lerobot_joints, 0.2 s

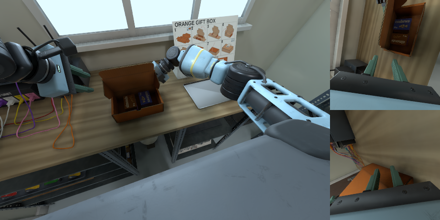R joints 105 20 -85 46 131 -65 11, 669 -72 48, 1 77 -63, 0 -63 -77, 30. L joints 132 47 -90 118 76 -68 -18, 541 132 214, 55 -28 -79, -82 0 -57, 40. Torso joints 402. Base. Head -18 53. Camera 186 -23 449, 57 -19 -80, -31 -95 0
{"right_j1.pos": 105.4, "right_j2.pos": 20.3, "right_j3.pos": -85.1, "right_j4.pos": 46.2, "right_j5.pos": 131.3, "right_j6.pos": -65.2, "right_j7.pos": 11.5, "right_grip.pos": 27, "left_j1.pos": 131.6, "left_j2.pos": 46.7, "left_j3.pos": -90.0, "left_j4.pos": 118.4, "left_j5.pos": 76.0, "left_j6.pos": -68.2, "left_j7.pos": -18.4, "left_grip.pos": 36, "t1.pos": 402.4, "forward.pos": 0.0, "left.pos": 0.0, "turn_left.pos": 0.0, "pan.pos": -18.0, "tilt.pos": 53.0}

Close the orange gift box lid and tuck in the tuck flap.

{"right_j1.pos": 105.3, "right_j2.pos": 21.1, "right_j3.pos": -85.2, "right_j4.pos": 47.4, "right_j5.pos": 131.2, "right_j6.pos": -64.7, "right_j7.pos": 11.8, "right_grip.pos": 27, "left_j1.pos": 131.4, "left_j2.pos": 39.2, "left_j3.pos": -89.1, "left_j4.pos": 113.2, "left_j5.pos": 78.0, "left_j6.pos": -70.1, "left_j7.pos": -16.3, "left_grip.pos": 36, "t1.pos": 402.4, "forward.pos": 0.1, "left.pos": 0.0, "turn_left.pos": 0.0, "pan.pos": -17.9, "tilt.pos": 53.0}
